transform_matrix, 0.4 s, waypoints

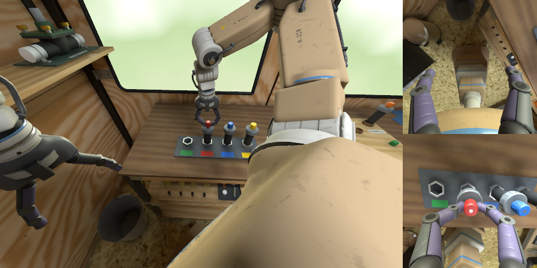R 333 -442 149, -1 -9 -100, -79 -61 7, 16, tips 0 -15 144, 0 17 145. L 348 -2 252, 0 0 -100, 0 -100 0, 126, tips 0 75 146, 0 -74 147. Base. Head -52 45. Camera 77 -66 542, 43 -56 -71, -79 -62 0
right matrix: 0.610 -0.792 -0.013 0.333 -0.790 -0.606 -0.093 -0.442 0.066 0.067 -0.996 0.149; gripper: 0.016; thumb: 0.000 -0.015 0.144; index: 0.000 0.017 0.145
left matrix: 1.000 0.000 -0.002 0.348 0.000 -1.000 0.002 -0.002 -0.002 -0.002 -1.000 0.252; gripper: 0.126; thumb: 0.000 0.075 0.146; index: 0.000 -0.074 0.147
base: 0.000 0.000 0.000
head: -0.907 0.786

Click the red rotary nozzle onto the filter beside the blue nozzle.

right matrix: 0.610 -0.793 -0.015 0.332 -0.790 -0.606 -0.093 -0.441 0.065 0.068 -0.996 0.173; gripper: 0.002; thumb: 0.000 0.008 0.132; index: 0.000 -0.017 0.126
left matrix: 1.000 0.000 -0.002 0.347 0.000 -1.000 0.001 -0.002 -0.002 -0.001 -1.000 0.253
